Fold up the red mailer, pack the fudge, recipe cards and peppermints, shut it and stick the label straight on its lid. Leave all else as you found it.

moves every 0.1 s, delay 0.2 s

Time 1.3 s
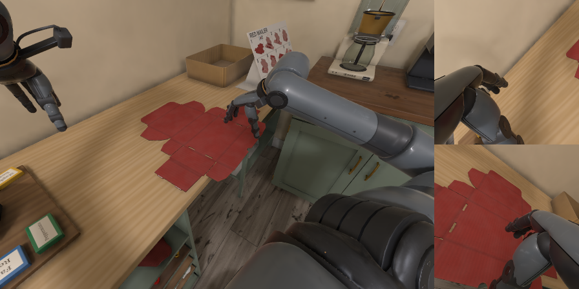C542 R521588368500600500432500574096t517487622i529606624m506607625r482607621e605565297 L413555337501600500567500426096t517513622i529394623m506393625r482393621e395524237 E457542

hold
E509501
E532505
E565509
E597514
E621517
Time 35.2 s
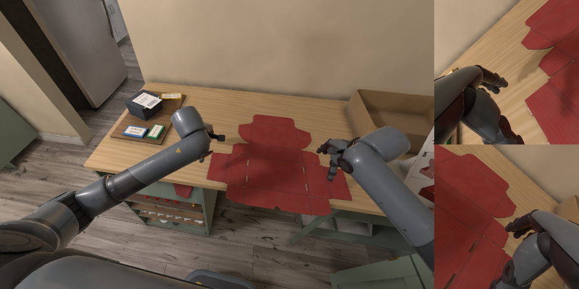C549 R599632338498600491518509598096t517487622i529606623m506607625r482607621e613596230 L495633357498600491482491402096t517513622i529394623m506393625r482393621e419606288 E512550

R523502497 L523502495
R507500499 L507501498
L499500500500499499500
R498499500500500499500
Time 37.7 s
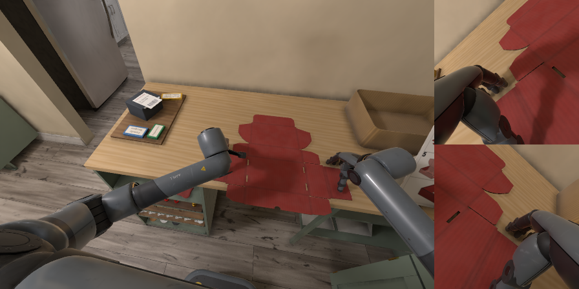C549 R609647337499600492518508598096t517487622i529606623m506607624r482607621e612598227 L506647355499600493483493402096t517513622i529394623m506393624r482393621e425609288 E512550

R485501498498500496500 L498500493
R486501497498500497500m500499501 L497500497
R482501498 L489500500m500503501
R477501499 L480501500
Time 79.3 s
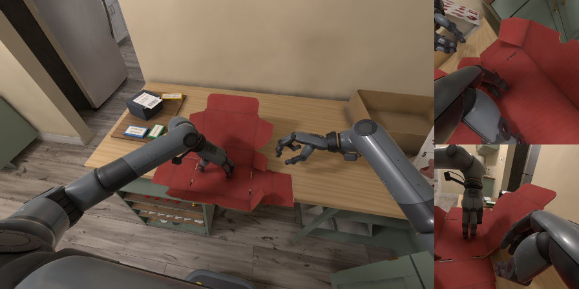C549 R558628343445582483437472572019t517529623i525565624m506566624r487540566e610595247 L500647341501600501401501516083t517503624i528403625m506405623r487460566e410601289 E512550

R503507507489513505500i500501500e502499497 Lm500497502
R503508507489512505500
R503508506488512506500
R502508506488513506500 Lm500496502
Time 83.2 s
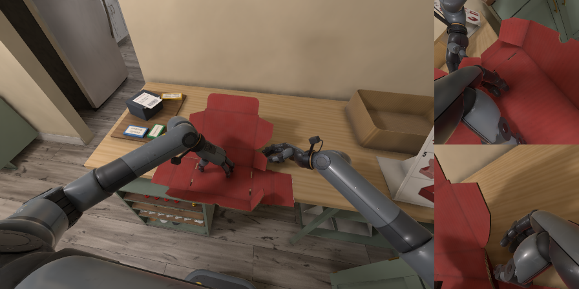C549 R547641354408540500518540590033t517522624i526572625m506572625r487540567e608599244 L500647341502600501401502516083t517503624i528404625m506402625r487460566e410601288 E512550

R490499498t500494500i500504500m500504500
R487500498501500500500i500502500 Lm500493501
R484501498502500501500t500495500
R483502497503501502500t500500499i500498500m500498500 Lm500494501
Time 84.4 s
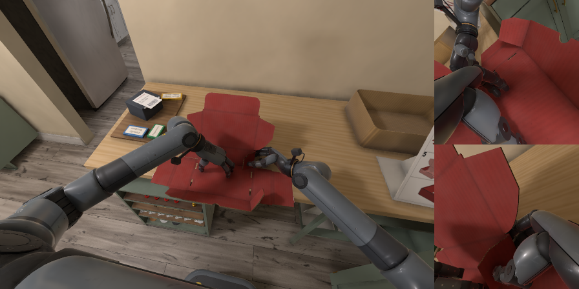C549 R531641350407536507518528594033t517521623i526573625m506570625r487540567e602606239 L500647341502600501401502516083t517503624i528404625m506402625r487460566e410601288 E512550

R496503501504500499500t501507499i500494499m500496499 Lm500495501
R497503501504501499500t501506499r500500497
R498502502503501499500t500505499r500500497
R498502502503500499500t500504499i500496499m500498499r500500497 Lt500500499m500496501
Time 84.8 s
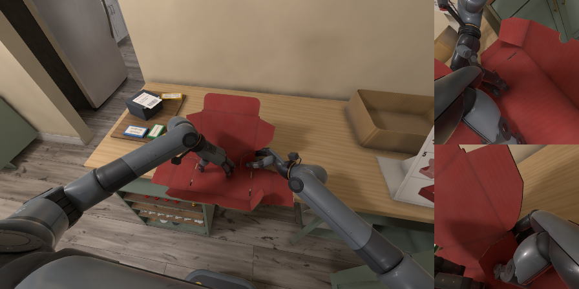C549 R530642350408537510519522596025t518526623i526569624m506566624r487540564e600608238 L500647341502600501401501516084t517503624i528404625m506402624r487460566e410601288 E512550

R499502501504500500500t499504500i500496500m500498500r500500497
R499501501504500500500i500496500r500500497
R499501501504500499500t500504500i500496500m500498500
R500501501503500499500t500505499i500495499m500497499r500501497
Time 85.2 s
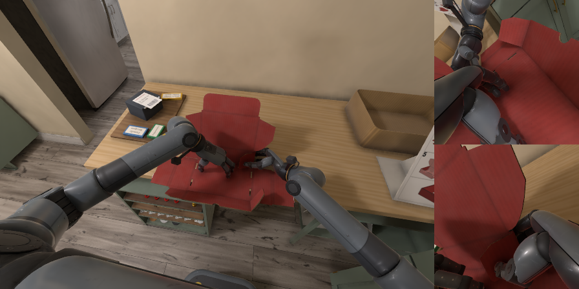C549 R529642350408537512519516597020t517529623i525567625m506564624r487540560e600608237 L500647341502600501401502516084t517504623i528404625m506402624r487460566e410601288 E512550

Rt500506499i500494499m500496499 Lt499499501m500497502
hold
Rt500505499i500495499r500501499
Rt500505499i500494499m500497500
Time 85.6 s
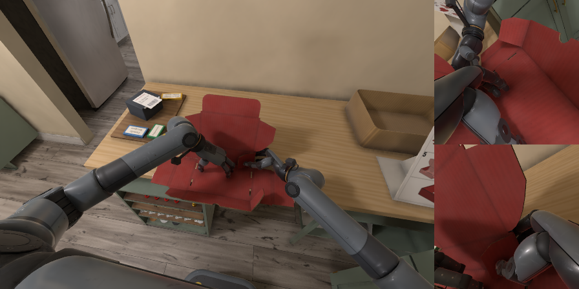C549 R529642350408537513519514597013t517532622i525564624m506561623r487541557e600609237 L500647341502600501401502516084t517504623i528404625m506403625r487460566e410601288 E512550

Rr500501499 Lt500499500m500497501
Rt501505499i500494499m500496499r500501499
Rt501505499i500495499m500496499
Rt501505499i500495499m500496499
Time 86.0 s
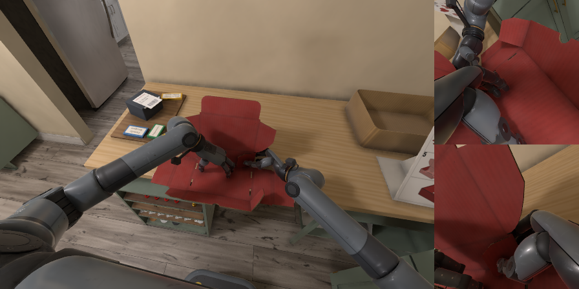C549 R529642350408537513519514597009t516535622i525562624m506559623r486542556e600609237 L500647341502600501401502516084t517504623i528404625m506403625r487460566e410601288 E512550

Ri500495499
Rt500505499i500495499m500496499
hold
Rt500506498i500495499m500496498 Lt500498501m500498501
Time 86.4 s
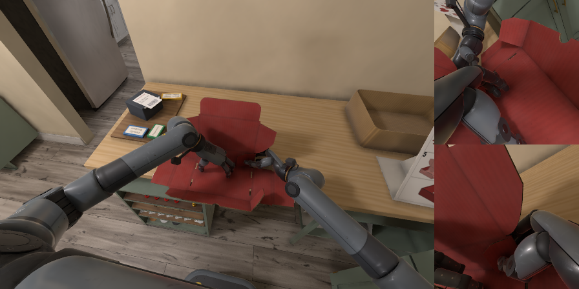C549 R529642350408537513519514597003t517537622i525559624m506557623r486543556e600609237 L500647341502600501401502516084t517504623i528404625m506403625r487460566e410601288 E512550

Rt501513495i500492497m500493496r500500501
Rt502520491i499489495m500489494
Ri499488495
Rt503522491i499487495m500487494 Lt500501500m500498500
Rt503520491 Lt500497500i500502500m500501500
Rt502515494i499490497m500490496r500500499 Lt500493501i500504501m500504500r500500497
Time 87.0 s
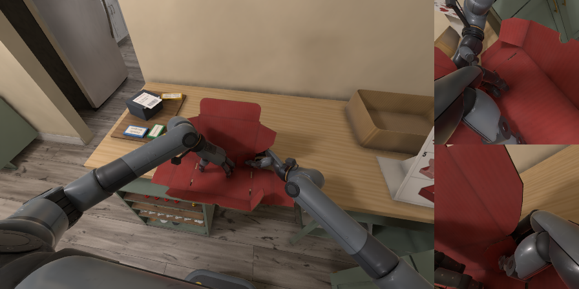C549 R529642350408537513519514597001t516539621i525558624m506556622r486543557e600609237 L500647341502600501401502516083t517503624i528404625m506403625r487460566e410601288 E512550

Rt502518492i499489496m500489494
Rt502521490i499487495m500487493 Lt500493501i500502501r500500497
Rt503523490 Lt500495501m500503501r500500497
Rt503524490i499485495m500485493 Lr500500497
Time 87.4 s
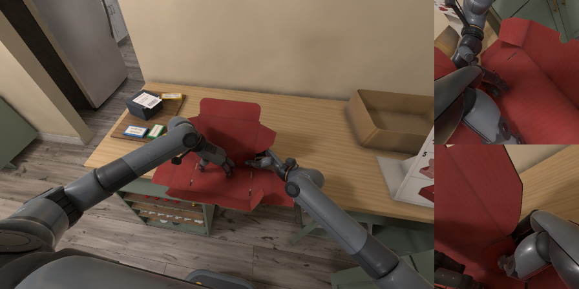C549 R529642350408537513519514597001t516539621i524558624m506555623r486543556e599609237 L500647341501600501401501516082t516503624i528405625m506403624r487460564e410601288 E512550

hold
Rt502519492i499488495m500488494 Lt500494501i500502500m500504501r500499498
R502501500498500500500t501514495i499491496m500491495 Lt500493501i500503500r500499498
R503501499497500499500t501508497i500495498m500495497 Lt500492501r500499498
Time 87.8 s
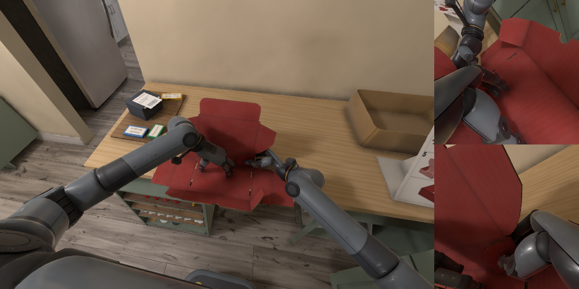C549 R529642350408537513520514597001t516538622i524557625m506555623r486543556e599608237 L500647341501600501401501516082t516503624i528405625m506403624r487460561e410601288 E512550

R504501499497500499500t500502499i500499500m500499499 Lr500499498
R505501499497500499500t500499500i500501501m500501500 Lt501493501r500499498
R507501499497500499500t500498500i500502500 Lt501495500i500502500
R507500500496499500500t500499500 Li500501500r500499500
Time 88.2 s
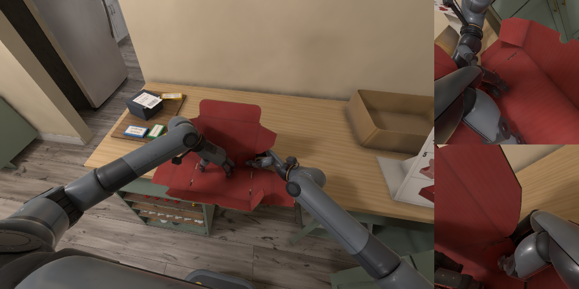C549 R530642350409539512520517596004t516537622i525559625m506557624r486543556e600608236 L500647341501600501401501516081t516502624i528406625m506403624r487458558e411601288 E512550

R507499501495499500500t500499500m500500499 Lt501497500m500503500r500500501
R509499502494500500500t500496500i500504500m500503499r500500501 Li500499500m500502500r500500502
R511499502493500501500t501489500i501510499m500510499r500499505 Lt500498500r500501503
R512498504492500502500t501492501i501506500m500507500 Lt500499500m500501501r500501503
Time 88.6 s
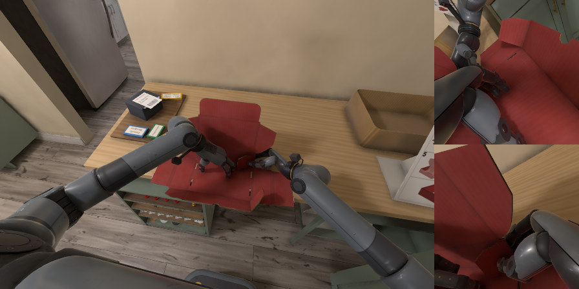C549 R533642349409540508519524595009t516534623i525561625m506560624r486543556e603606237 L500647341501600501401501517081t516502624i528406625m506403624r487458558e410601288 E512550

R515499508491500502500t501490501i501507500m500510500r500499505 Li500499500r500501503
R519499509493500500500t500495501m500504501r500499505 Lr500501503
R526496507497499497500t500495500i500505500m500506500r500499505
R530495500501498494500m500502500r500499504 Lt501500500r500500502
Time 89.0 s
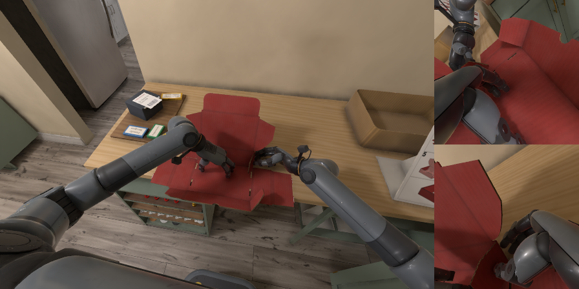C549 R540641351408539504519536592030t517523623i526570625m506570624r487541562e606602241 L500647341501600501401501517081t516502623i528406625m506403624r487459562e410601288 E512550

R525496488507498493500t500495500i501506500m500505500 Li500498500r500500502
R517498477511498493500
R509499469514499493500i500503500e511492462 L497509500m500500501
R504500463516499493500 L498509500
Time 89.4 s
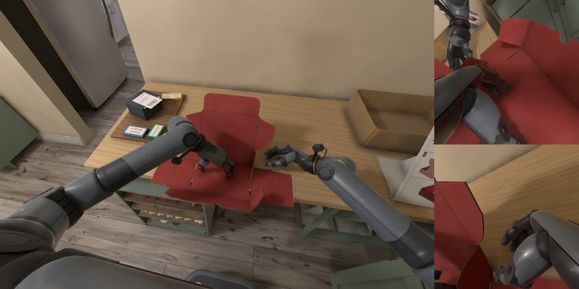C549 R551639345413548507520522595041t517518623i526576625m506575624r487540566e612597234 L500647341501600501401501517081t517502623i528406625m506403624r487460565e410601288 E512550

R502501460516499493500
R499502460514499493500 Lr500500501
R495503459511500493500
R492505458509500492500 L497509500
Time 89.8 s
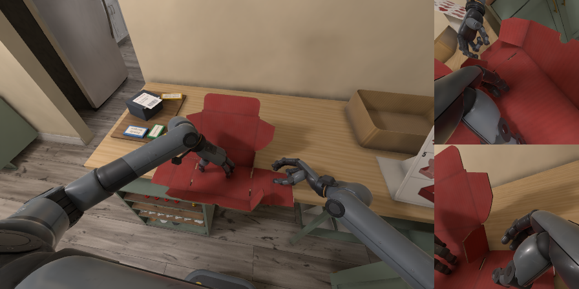C549 R552640329418555516520501598042t517518624i526576625m506576624r487540566e613594214 L500647341501600501401501517081t517502623i528405625m506403624r487460565e410601288 E512550

R491506457507500492500 L497509500
R490506457507500492500
R490505457507500492500
R492505464506500493500
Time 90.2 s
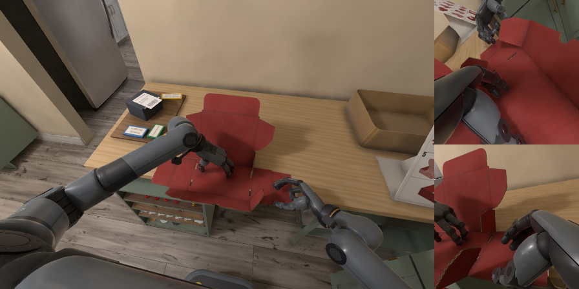C549 R548642308427563525520484597042t517518624i526576625m506576624r487540566e605595192 L500647341501600501401501517082t517502623i528404625m506403624r487460566e410601288 E512550

R495503482
R498502497
hold
hold
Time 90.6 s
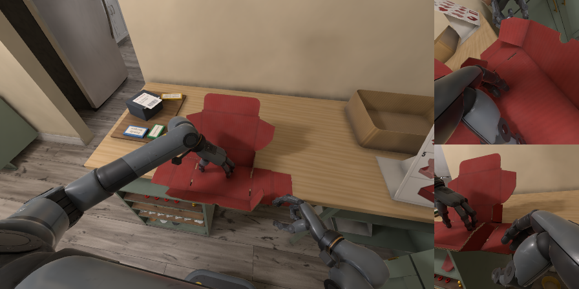C549 R547643301430565528519479596042t517518624i526576625m506576624r487540566e599592181 L500647341501600501401501517082t517502623i528404625m506403624r487460566e410601288 E512550

R490502504499501498500t500498500i500502500m500502500
R480502508499501497500t500497500m500503500
R478501509499501496500t500496500i500503500m500504500
R479500509499501496500t500498500m500502500
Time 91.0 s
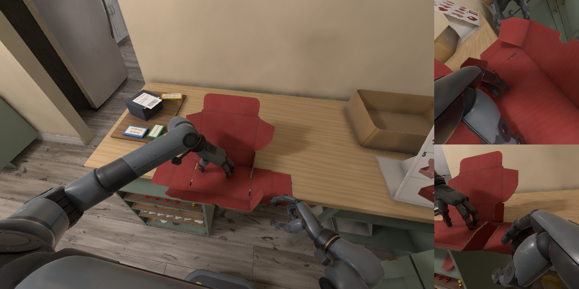C549 R542643302431567528519479596044t517516624i526578625m506577624r487540566e592598181 L500647341501600501401501517082t517502623i528404625m506403624r487460566e410601288 E512550

R482499509499501496500t500496500i500504500m500504500
R485498510499501496500t500498500i500502500m500502500
R487497510499501497500t500497500i500503500m500502500
R488497509498500498500t500501500i500500501
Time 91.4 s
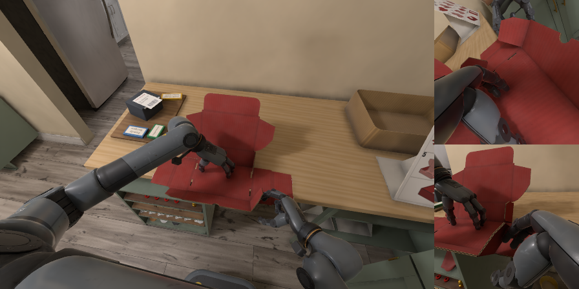C549 R534642306437572529519479596052t517513624i527581625m506581624r487540566e580606182 L500647341501600501401501517082t517502623i528404625m506403624r487460566e410601288 E512550

R488498508497500498500t500506500i500498500m500498500
R489498508497501498500t501512499i500495499m500495499r500500498
R490498508497500499500t501520497i499490499m500491499r500500497
R491498507497500499500t502521496i499489499m500489498
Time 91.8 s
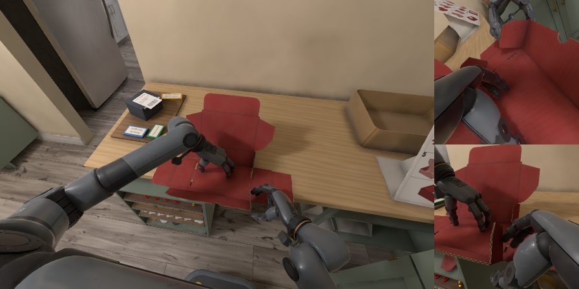C549 R529641310439575526520482596042t517519623i526578624m506578624r487540565e573611186 L500647341501600501401501517082t517502623i528404625m506403624r487460566e410601288 E512550

R492498506497500500500t502523494i499488498m500489497r500500497
R492498506497500501500t502516495m500493498r500500497
R492499506497500501500t502512497i499490498m500492499
R493499506497500501500t501506499r500500497
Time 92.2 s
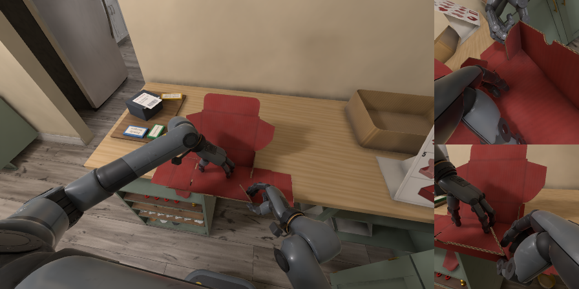C549 R526640311439576523520487597012t517538619i525567623m506567621r487540562e570614189 L500647341501600501401501517082t517502623i528404625m506403624r487460566e410601288 E512550

R494498506497500501500
R495499506497500500500t501506499i500495500m500497500r500501497
R495499506497500500500t502506499i500498500
R496499506497500501500t502510498i500496500m500496500
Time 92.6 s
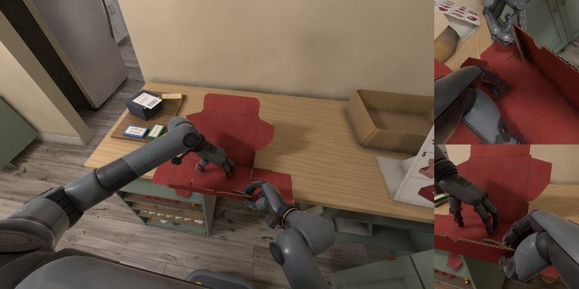C549 R523640313439577519520491598005t516539620i525561623m506561621r487541558e568616193 L500647341501600501401501517082t517502623i528404625m506403624r487460566e410601288 E512550

R496500506496500501500t502512496i500495499m500496499r500501499
R496500507495500501500t502514494i500494498m500495498
R496500509493499502500t503515493i500493497m500495498r500501499
R497500511491499502500t504516493i499492497m500495498r500501499
